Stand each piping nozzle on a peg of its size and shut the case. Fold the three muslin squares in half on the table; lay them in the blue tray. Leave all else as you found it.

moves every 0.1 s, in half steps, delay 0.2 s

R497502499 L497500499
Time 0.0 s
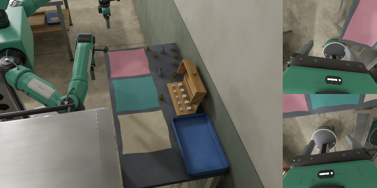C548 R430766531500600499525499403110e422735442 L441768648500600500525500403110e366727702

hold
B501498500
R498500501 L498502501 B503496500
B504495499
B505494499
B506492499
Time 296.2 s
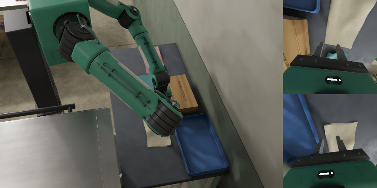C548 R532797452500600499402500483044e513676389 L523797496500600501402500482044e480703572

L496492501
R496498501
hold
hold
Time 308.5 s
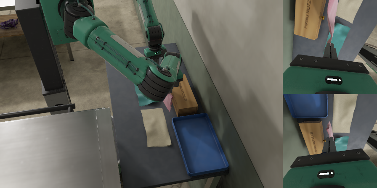C548 R535764487500600500406500466002e505663412 L519764528507598483406500466002e488690627

R505498469499498498500 L501498470497498499500
R502498480 L500498481
R498498488 L498498488499498498500
L498498494
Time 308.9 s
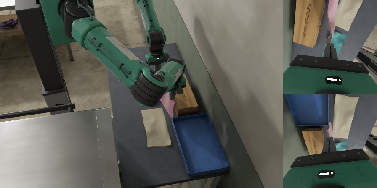C548 R537763480500600500407501464002e501661408 L520764521507598481406500465002e490690621

hold
R497500503
hold
R496500501
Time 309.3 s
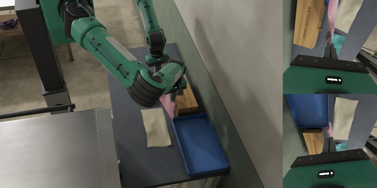C548 R538763479501600500407501464002e500661407 L520763520508598481407500464002e490690620

hold
hold
L495500504
hold
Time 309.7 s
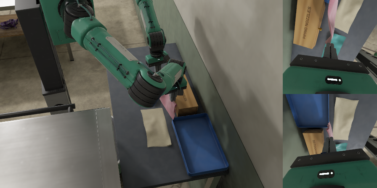C548 R538763479500600500407501464002e500661407 L520763520508598481407500464002e490690620

hold
hold
hold
hold
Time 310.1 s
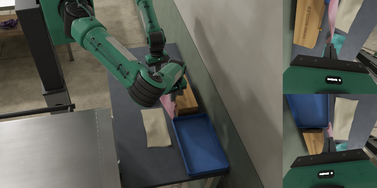C548 R538763479500600500407500464002e500661407 L520763520508598481407500464002e490690620

hold
hold
hold
hold
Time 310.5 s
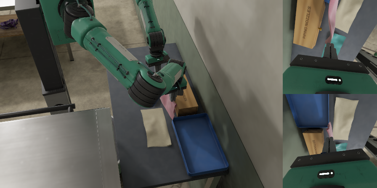C548 R538763479500600500407500464002e500661407 L520763520508598481407500464002e490690620

hold
B503497498
B509487490
B517475481
B524465474
B529457468
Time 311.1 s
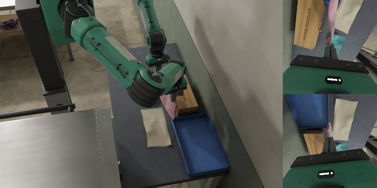C548 R539762475501600499406501466002e501661400 L522763516508598480406501466002e498690613

B532453465
B531454466
B528459469
B522466474
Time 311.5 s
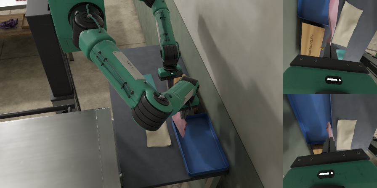C548 R553764440500600500403500477002e505661375 L541764483505598480403500476002e523690587

L497498505 B515477482
B508489491
hold
hold
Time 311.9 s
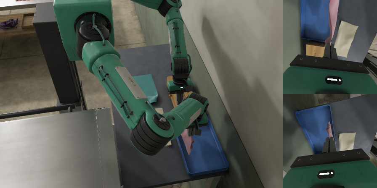C548 R555764425500600500402500482002e506661362 L546764468504598480402500482002e535690571

hold
hold
hold
hold
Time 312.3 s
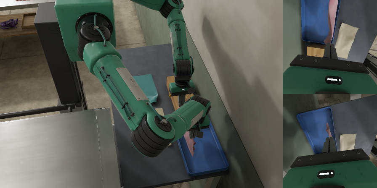C548 R555763426501600500402501482002e506661362 L546764469504598480402500482002e535690571

hold
hold
hold
hold
